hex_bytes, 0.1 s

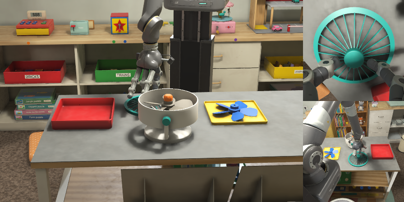R -7 670 1767, 0 100 0, -46 0 -89, 57, tips 0 -41 176, 30 123 158, 0 39 178, -30 123 158. Base. Camera 747, 0 38 93, 100 1 0

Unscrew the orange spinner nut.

7FE8066F17ED8009819F6800800800800800800800800800800800800800800800
